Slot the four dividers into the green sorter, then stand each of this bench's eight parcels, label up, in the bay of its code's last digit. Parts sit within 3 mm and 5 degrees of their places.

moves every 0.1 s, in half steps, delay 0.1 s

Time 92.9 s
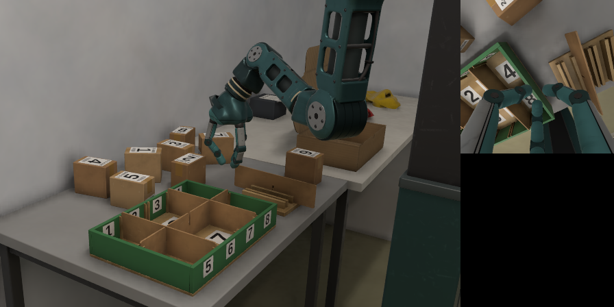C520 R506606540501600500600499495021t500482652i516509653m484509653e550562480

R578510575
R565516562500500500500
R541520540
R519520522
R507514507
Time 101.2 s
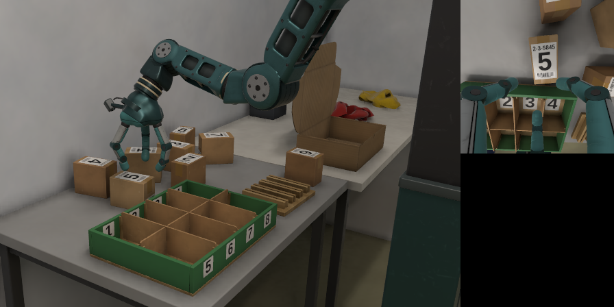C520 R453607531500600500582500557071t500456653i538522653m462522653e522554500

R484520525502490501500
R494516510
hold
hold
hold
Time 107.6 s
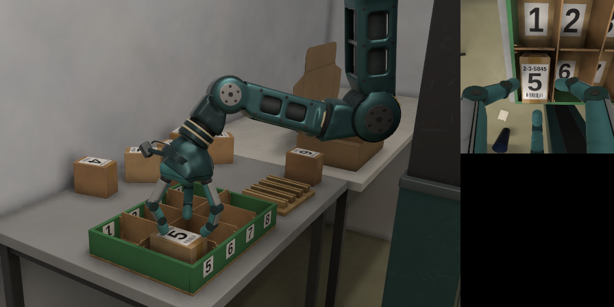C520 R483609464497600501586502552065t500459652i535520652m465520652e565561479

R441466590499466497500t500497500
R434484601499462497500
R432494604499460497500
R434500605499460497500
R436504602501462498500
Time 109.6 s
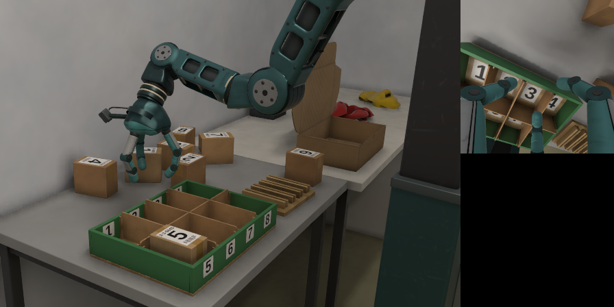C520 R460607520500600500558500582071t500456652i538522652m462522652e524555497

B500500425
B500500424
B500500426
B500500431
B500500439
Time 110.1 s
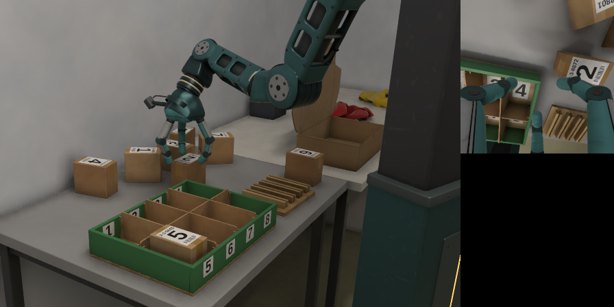C520 R478607548500600500577500563071t500456652i538522652m462522652e534555508

B500500450
B500500464
B500500479
R498500499 B502500493
R497500498 B512500500
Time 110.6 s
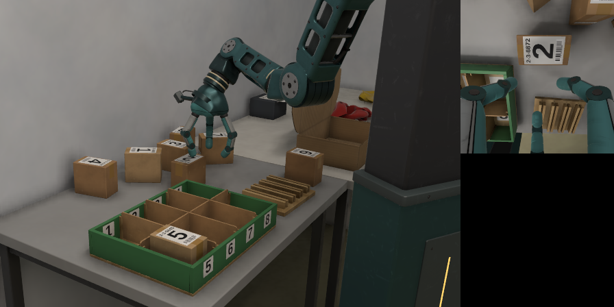C520 R490607560500600500585500552071t500456652i538522652m462522652e541555513

B526500501
B541500501
B552500500
B559500500
B560500500
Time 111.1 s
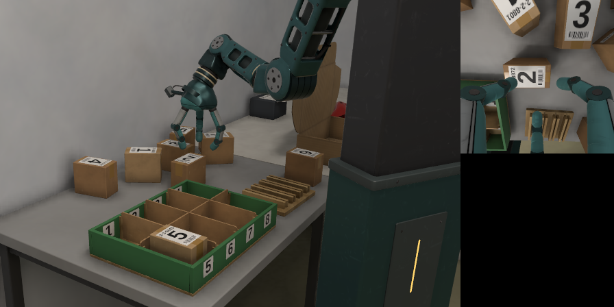C520 R481607575500600500585500552071t500456652i538522652m462522652e534555527

B556500500
B548500500
B537500500
B522500500
hold
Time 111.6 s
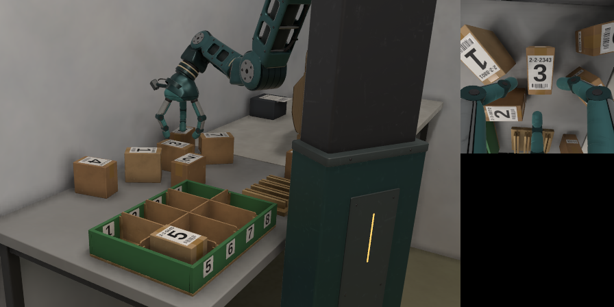C520 R469608598500600500585500552071t500456652i538522652m462522652e521555551

hold
hold
hold
hold
hold
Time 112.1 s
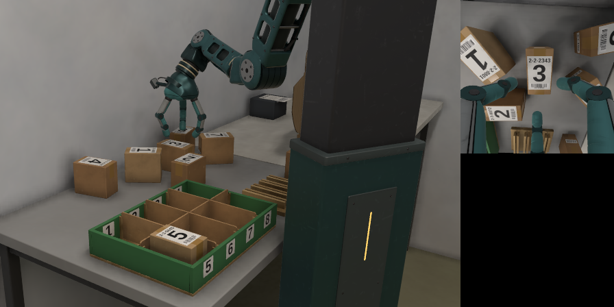C520 R470607598500600500585500552071t500456652i538522652m462522652e520555552

R500520504
R502538501
R503546499
R500544500t500503500i498499500m502499500
R499536502t500508500i493496500m507496500
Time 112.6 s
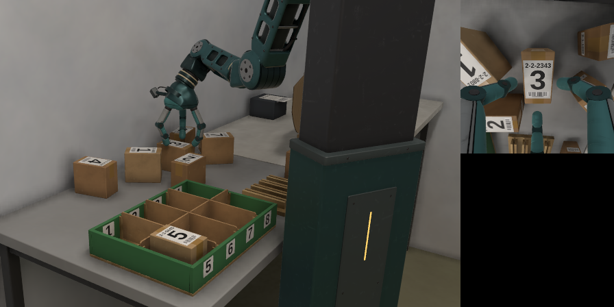C520 R470615599500600500585500552071t500456652i538522652m462522652e520555553

R499524502t500501500i498499500m502499500
Rt500505499i493496499m506496499
R501502498t500504500i497499500m502499500
R501500498i496498500m503498500
Rt500499500i499500500m500500501
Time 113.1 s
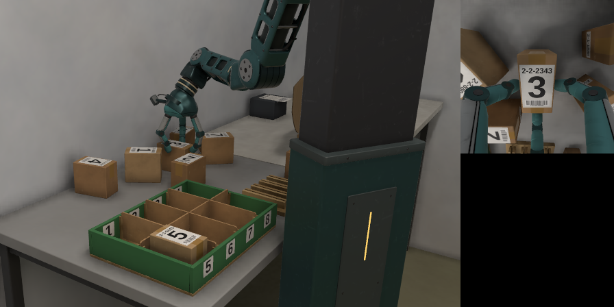C520 R470619599500600500585500552059t500462652i533519652m467519652e520555553

Rt500502499i494497499m505497499
Rt500506498i490494497m509495498
R500496500t500509498i489494497m511494497
R500478500
R499454497m509495497
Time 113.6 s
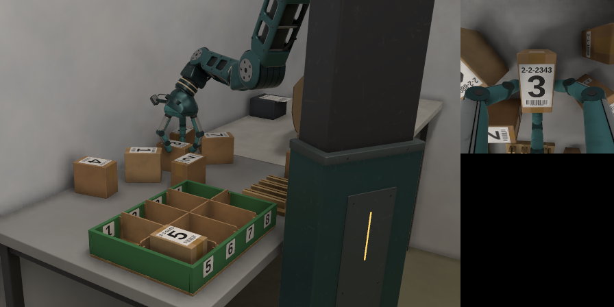C520 R470618599500600500585500552055t500463652i531518652m469518652e520555553

R500424488i490494497
R503402473
R505404447
R509424418
R510452390498502499500
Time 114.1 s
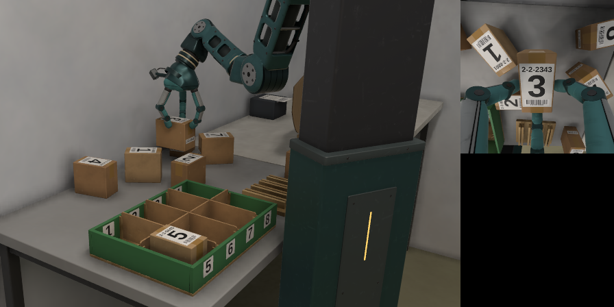C520 R470598591500600501585500552055t500463652i531518652m470517652e522557549

R513472374
R513488366
R513496366500502500500
R513500366
R513500366497502501500
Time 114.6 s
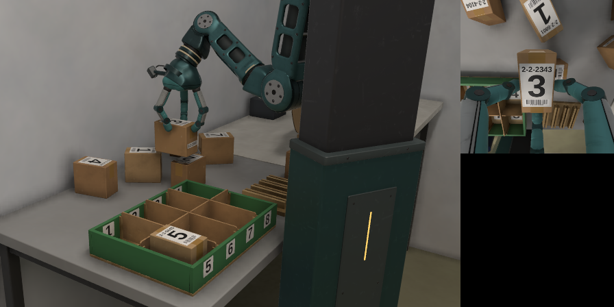C520 R474592558500600501586499551055t500463652i531518652m470517652e533562529

R514500369497502501500
R512502373
R511504382
R510508390499502502500
R510518402
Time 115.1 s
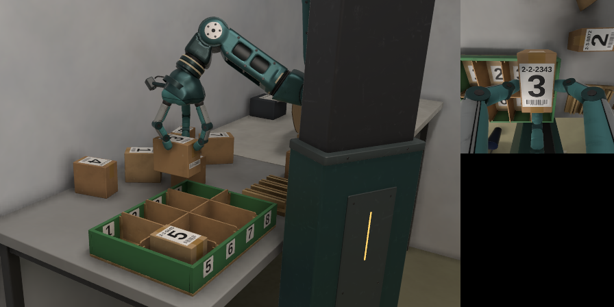C520 R478593525501600501587499550055t500463652i531518652m470517651e551561521

R509528414
R506534442
R501530472i491493497m508496498
R500518493i491493497
R501506498i491493497
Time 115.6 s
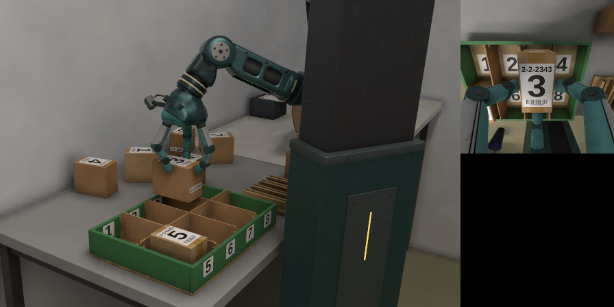C520 R479600509500600500587500549055t500463652i531518652m470517652e557560527

R500500500i491493497
Ri491493497
R500502500i491493497
R502518501i491493497
R504536500501500503500i491493497
R503550499502500504500i491492497
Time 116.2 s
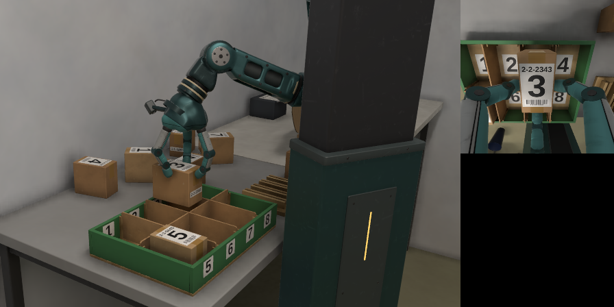C520 R479603509500600500587500549055t500463652i531518652m470517652e558560527

R503554499i491492497
R502552501i491492497
R500544500i491492497
R500530500i491492497
R500518500t500506499i493494498m506497499
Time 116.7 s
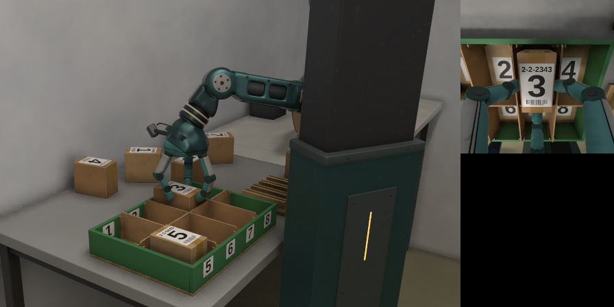C520 R480616509499600501587501549055t500463652i531518652m470517652e561559528

Rt500502500i498498500m502499500
Rt500499500i501500500m499500500
Rt500499500i501501500
Rt500498500i501501500m498501500
Ri501501500
hold
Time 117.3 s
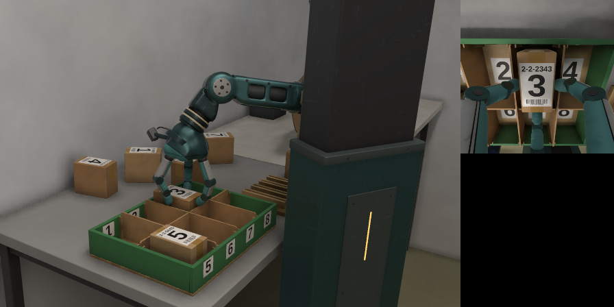C520 R480617509498600501587501549059t500461652i533519652m469518652e561559528

hold
Ri501501500m498501500
Rm498501500
Rt500499500m498501500
Rm498501501
Rm497502501
R500498500
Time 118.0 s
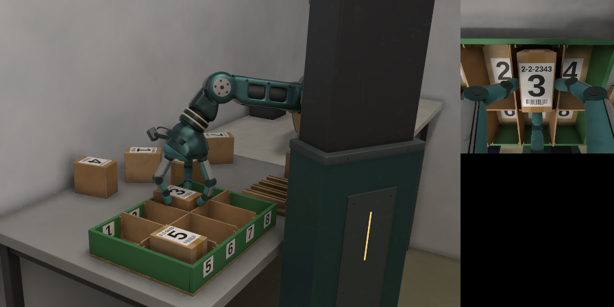C520 R480617509498600501587501549062t500460652i534520652m467519652e561559528

R500480500500502500500
R498460506500504500500
R492444535500512500500
R488444572500522500500t500497500i503502500m498501500
R488458601500532500500t500495500i505503500m496502500
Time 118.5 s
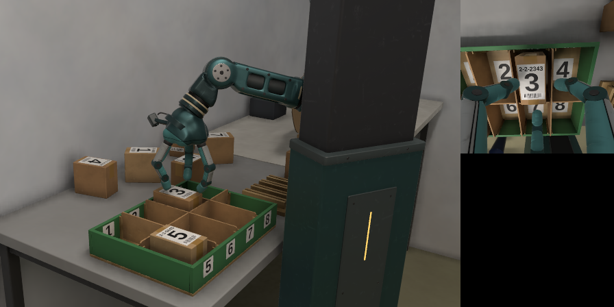C520 R479609514498600501590501543064t500459652i534520652m464521653e561559526

R496476616501540498500i505503500
R509490624501550498500t500497500
R523498628501560498500
R540502629501568498500
R552502625503572499500
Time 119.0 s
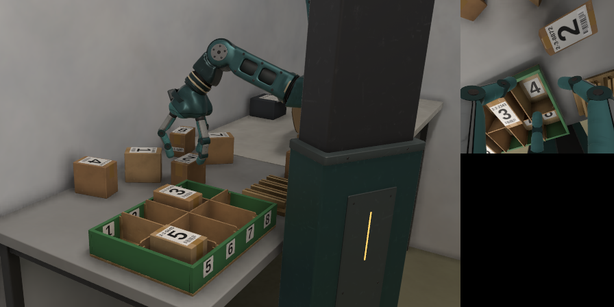C520 R481604545499600500600501501074t500454652i539523652m461523653e557560516

R566500617503576499500
R578500608501578498500
R591500600501574498500
R600502589501570498500
R610502576503564499500
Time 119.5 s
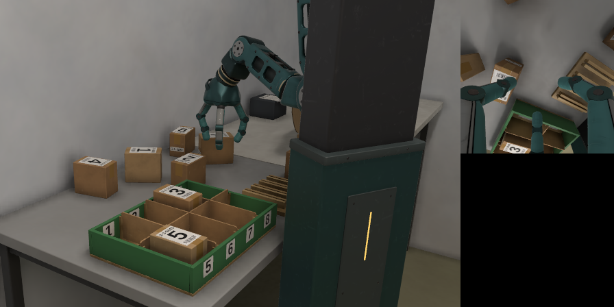C520 R500604574500600500579500439075t500454652i540523652m461523653e549560509

R618502565501562498500
R626500548501562498500
R630500537501562498500
R633504522502560497500
R631506509500558496500
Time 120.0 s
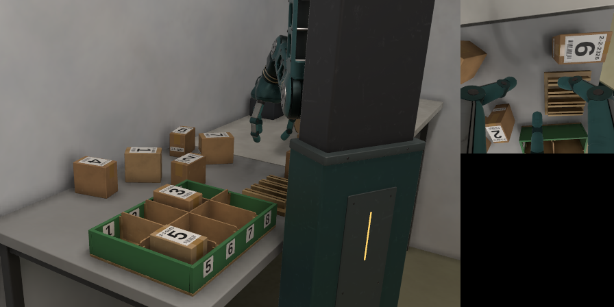C520 R532604588498600500534500406075t500454652i540523652m461523653e540560506

R619512495499554497500
R602516488499546497500
R569522489499530497500
R538524493499516497500
R514516497
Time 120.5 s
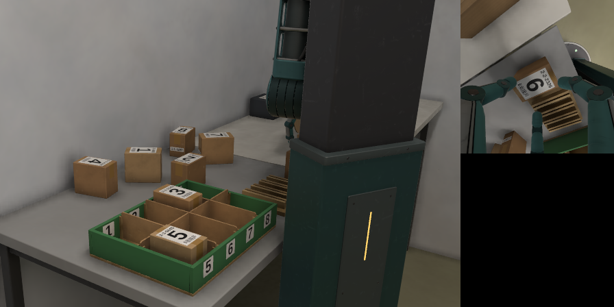C520 R557608586499600500496500400075t500454652i540523652m461523653e533560508

R503506499501502498500
hold
R500500500
R500502500
R500514500
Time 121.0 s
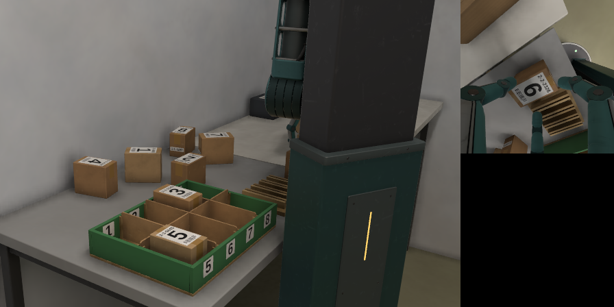C520 R558609586500600500495500400075t500454652i540523652m461523653e532560508

R500528500500502500500
R500536500
R500534500t500503500i498499500m503499500
R500526500t500508500i493496500m504497500
R501516498t500510500i491495500
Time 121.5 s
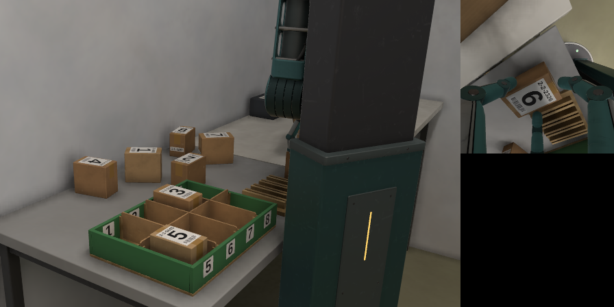C520 R558616586500600500494500400072t500456652i539522652m462522653e532560508

R501508498t500505500i496498500m505497500
Rt500501500i501500500m505497500
Rt500502499i498499499m503498499
Rt500506498i493496498m506496498
Rt500510498i488493497m510494497
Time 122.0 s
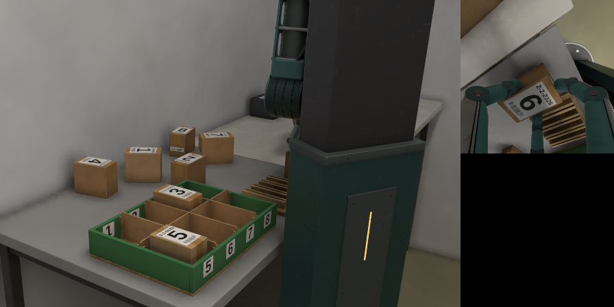C520 R558618586500600500494500400061t500462652i533519652m466520652e532560507

Rt500510498m511494497
R499496502
R499478502498498499500
R496452502498494499500
R485420505500484500500m510493497
R466398509500474500500
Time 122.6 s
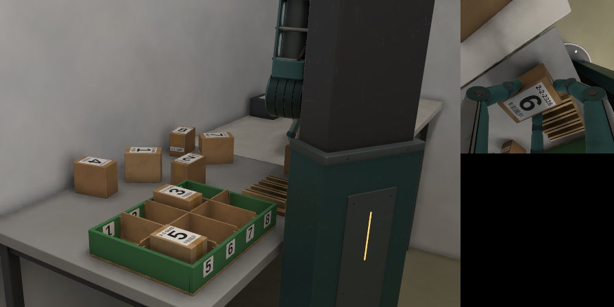C520 R557611586500600500497500400058t500463652i532518652m466520652e532560508

R434402515500462500500
R402424516500452500500
R379454509499442502500
R367476497499436502500m510493498
R365492481499430502500i491494498m510493498
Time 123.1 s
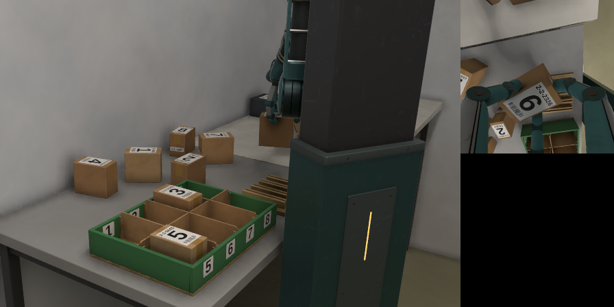C520 R535592589501600500537500407058t500463652i532518652m466520652e538561512

R367498471499424502500i491494498m510493498
R371502457498420503500i491494498m510493497
R377502444500416504500i491493497m510492497
R384502429498414503500i491493497m509492497
R392500420498412503500i491493497m509492497
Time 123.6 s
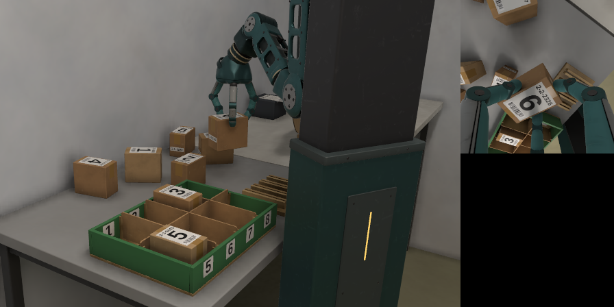C520 R502591578501600501589499454058t500463652i532518652m466519652e542562515

R401500409498412503500i491493497m509492497
R410500399499412502500i491493497m509492497
R424502388497412501500i491493497m509492497
R434502380496412502500i491493497m509492497
R447500374496414502500i491493497m509492497
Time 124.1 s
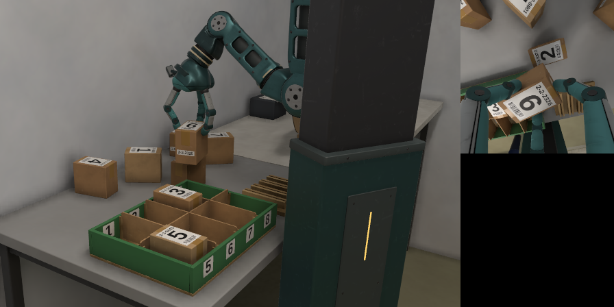C520 R479591552501600501595499530058t500463652i532518652m466519652e543562520

R460500368497416501500i491493497m509492497
R478500366497422501500i491493497m509492497
R491502364497426501500i491493497m509491497
R507502365497430501500i491493497m509491497
R521502365496436500500i491493497m509491497
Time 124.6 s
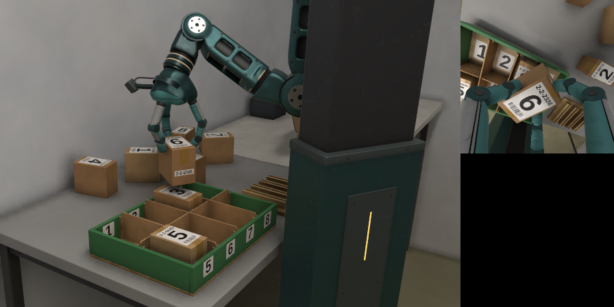C520 R473591518501600501552499585058t500463652i532518652m466519652e541562524

R536504367496444500500i491493497m509491497
R548510374496452500500i492493497m508491497
R555520393498460499500i492493497m508491497
R553530415498470499500i492493497m508491497
R537534448498482499500i492493497m508491497
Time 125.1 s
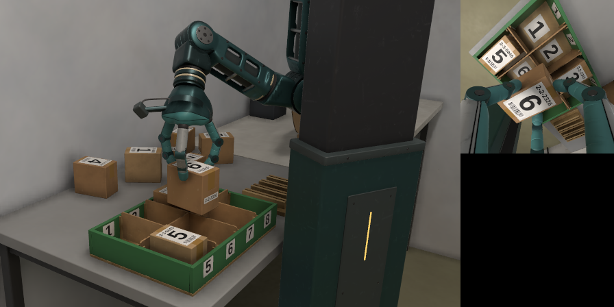C520 R484594487500600501510499600058t500463652i532518652m466519652e542562525

R520534475497492498500i492493497m508491497
R508522491i492493497m508491497
Ri492493498m508491497
R498500499499500502500t500510497i492493498m508491497
R500500500i492493498m508491497
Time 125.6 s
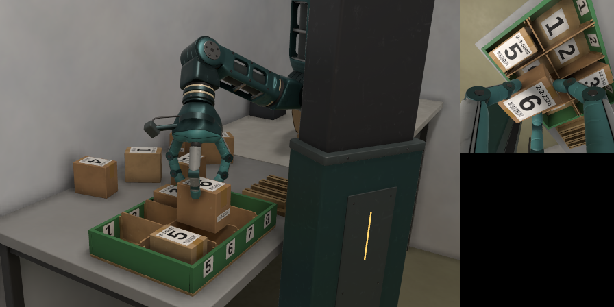C520 R488599482501600500504500600058t500463652i532518652m466519652e544562527

Ri492493497m508491497
R500502500i492493497m508491497
R497518501i492493497m508491497
R497536501i492493498m508490498
R500550500i492493498m508490498
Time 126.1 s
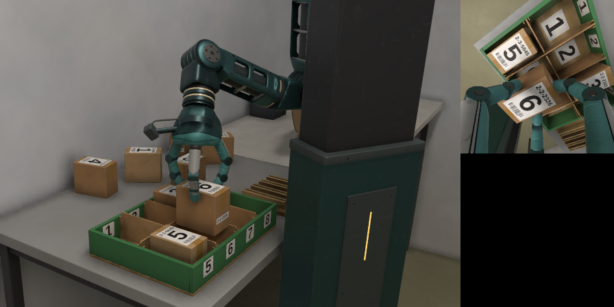C520 R487602482500600500504500600058t500463652i532518652m466520652e545562527

R500556500i493493498m508490497
R500552500i492493498m508490497
R500544500i492493498m508490497
R500530500t500509498i492493498m508490497
R500518500t500507498i494494498m506493498
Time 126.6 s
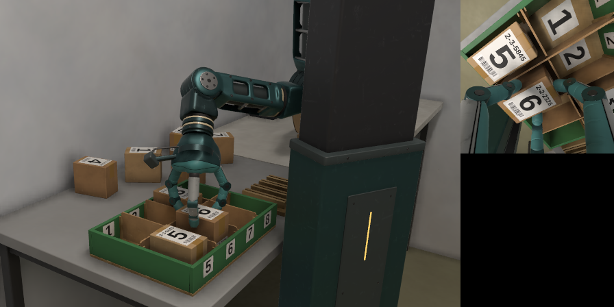C520 R487615482501600500504500600058t500463652i532518652m466520652e547562528

R500508500t500502499i498498499m502497499
Rt500499500i501500500m499500500
Rt500499500i501501500m499501500
Rt500498500i502501500m499501500
Rt500498500i502501500m498501500
Rt500498500i502501500m498501500
hold
Rt500498500i502501500m500500501
